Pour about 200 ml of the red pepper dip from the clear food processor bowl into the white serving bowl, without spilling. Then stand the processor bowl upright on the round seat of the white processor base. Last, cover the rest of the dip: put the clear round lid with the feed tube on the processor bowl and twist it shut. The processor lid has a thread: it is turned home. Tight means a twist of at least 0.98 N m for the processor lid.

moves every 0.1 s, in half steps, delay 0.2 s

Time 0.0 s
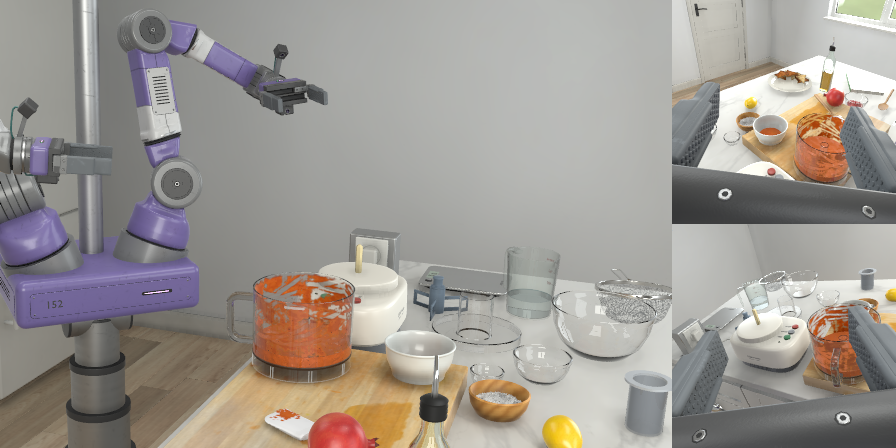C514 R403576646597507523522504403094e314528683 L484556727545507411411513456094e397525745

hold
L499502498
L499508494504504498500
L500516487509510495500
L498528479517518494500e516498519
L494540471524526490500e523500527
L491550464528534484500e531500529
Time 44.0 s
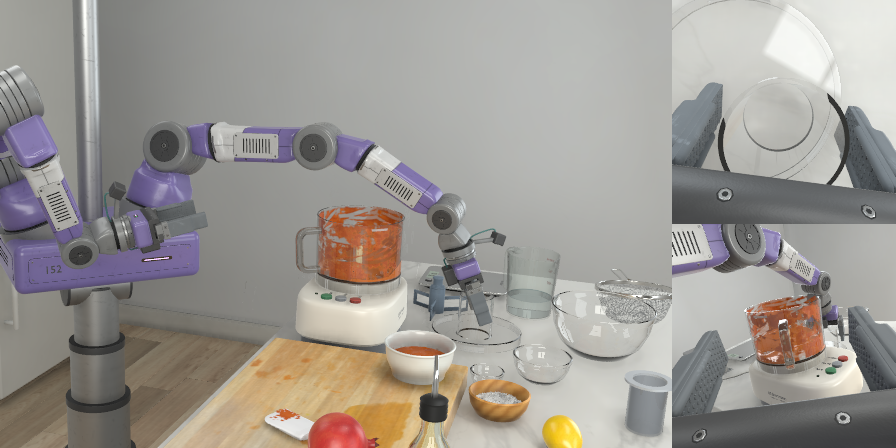C514 R438605672591478535536500407094e364550628 L582661699538593501504500400083e494578717

L500500500500500500490
L500500500500500500490
hold
hold
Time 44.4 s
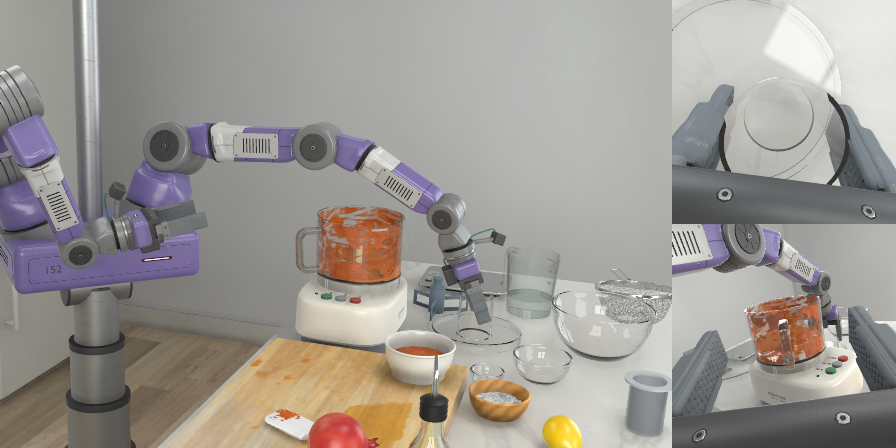C514 R438605672591478535536500407094e364550628 L582661699538593502504500400075e494578717

hold
hold
hold
L500472500
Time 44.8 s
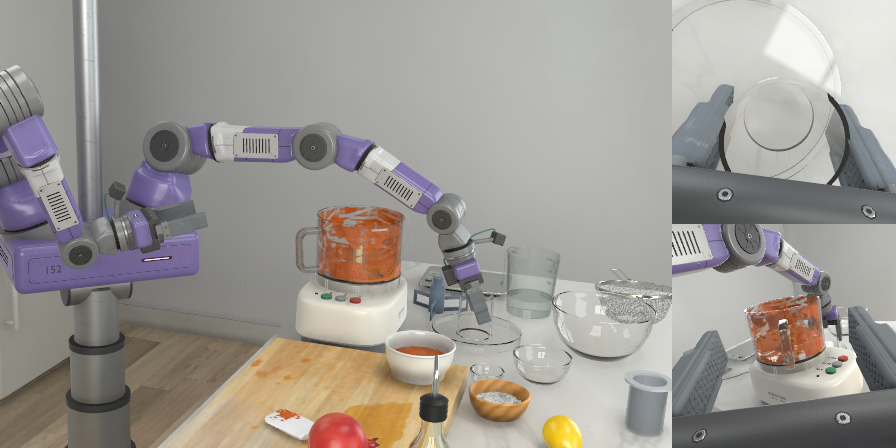C514 R438605672591478535536500407094e364550628 L582661699538593502504500400075e494578717

L500442500
L502412499
L499402498
L500394500
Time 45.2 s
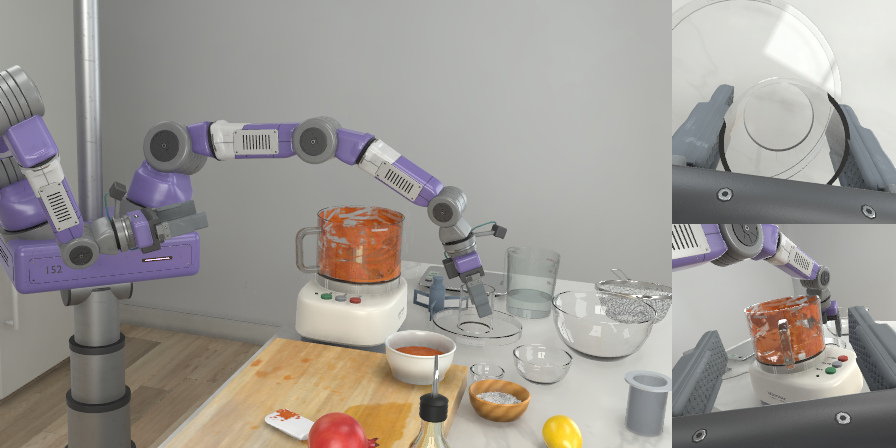C514 R439605672591478535536500407094e364550628 L582655699538593501504500400075e493573718

L498396501
L500396500
L502396499
L500396500
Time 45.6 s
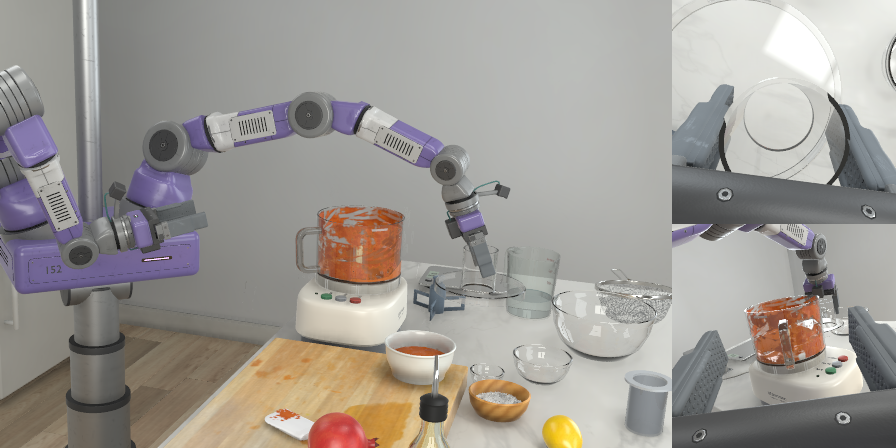C514 R439605672591478535536500407094e364550628 L582630699538593501504500400075e490558719

L500398500
L500414500
L500430500
L502436499
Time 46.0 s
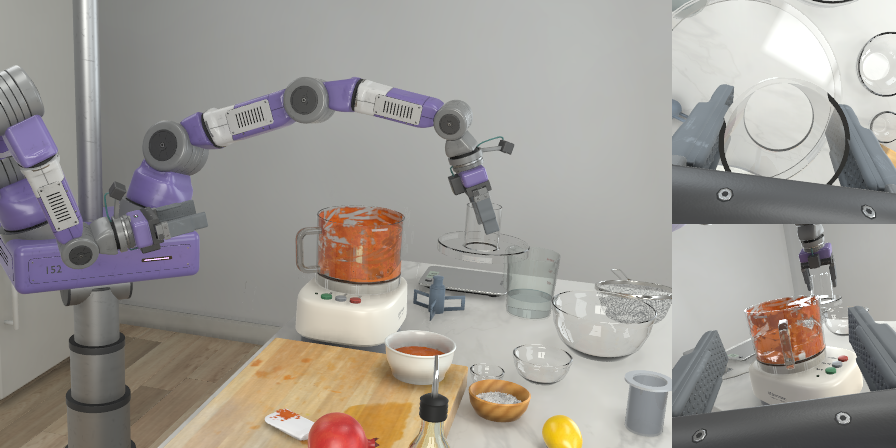C514 R438605672591478535536500407094e364550628 L582608699538593501504500400075e488554720

L491438500500496500500
L479442502500490500500
L468452503500484500500
L459476503500480500500
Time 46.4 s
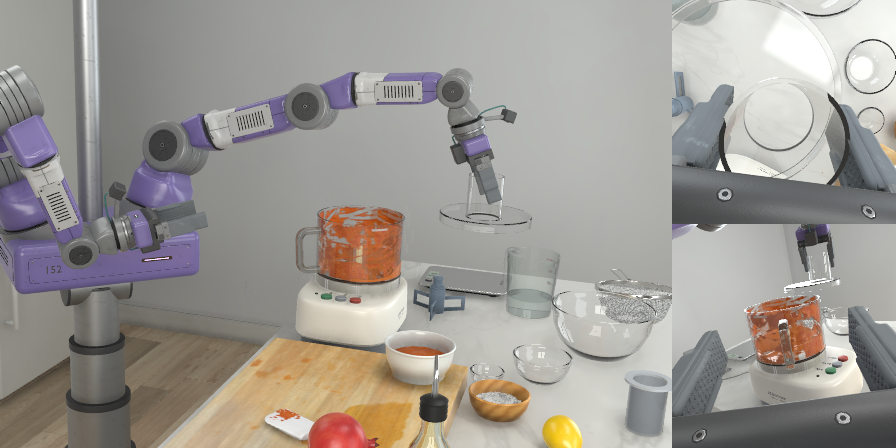C514 R439605672591478535536500407094e364550628 L581594699537593502506500400075e488554718

L454494503500478500500e455424500
L448498504501474502500e452434498
R500500500500500500493 L436498506501468502500
R522502511496500509500 L427498506500464500500
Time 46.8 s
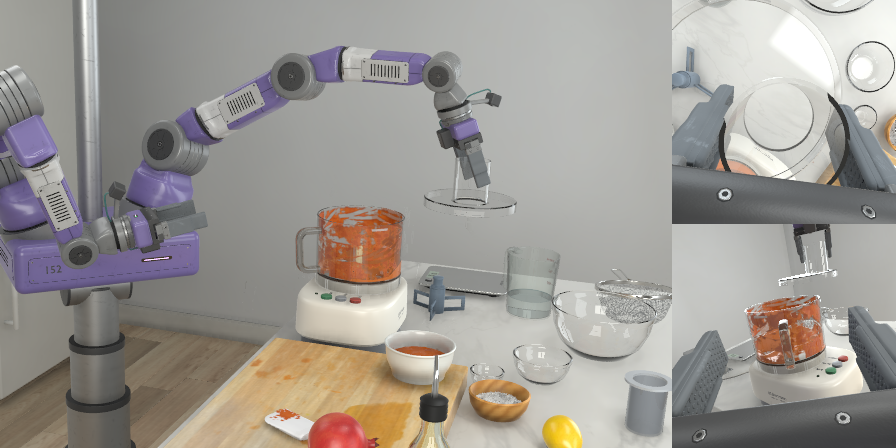C514 R439605672591478535536500407094e364550628 L572590700537593508522500402075e478538719

R555508528489500523487 L425498507500464500500
R579512540488498533500 L427500506500464500500
R585514544487498536493 L427502506501464502500
R582512541486500534500 L426500504501464502500
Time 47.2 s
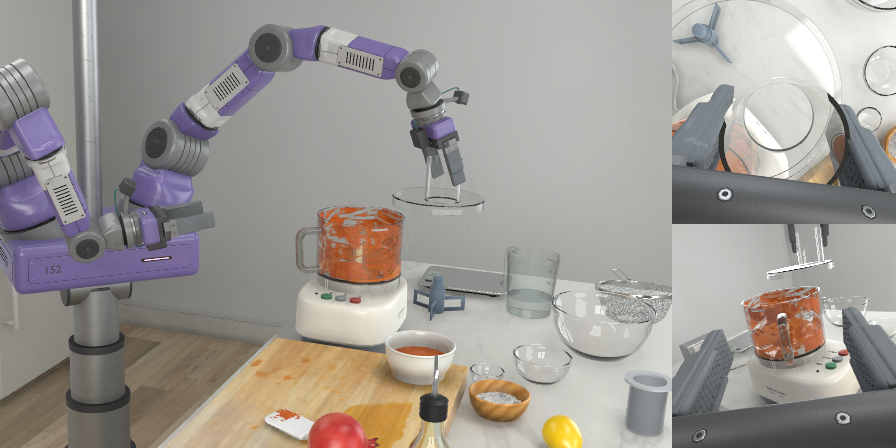C514 R446606676593490536536499407081e370543634 L556589701534593517547499412075e467525721

R579512540486500534494 L426498504501464502500
R581514540487498536500 L424498505503466501500
R581512540485498537493 L426502504501468502500
R581512540484500535500 L430508504500476500500
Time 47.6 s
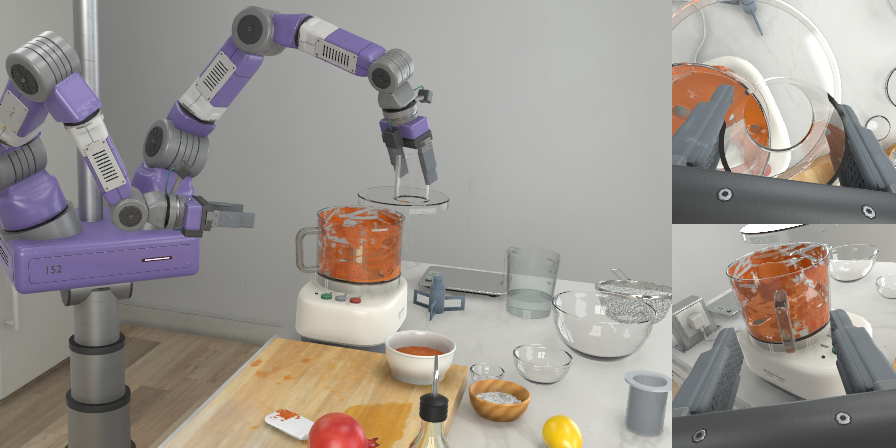C514 R463609684592515537538500407068e376535644 L542590702528593524567499425075e461520723

R579512540486500534500 L436512501500488500500
R556508530489500526500 L454510501
R523502511 L479504499
hold
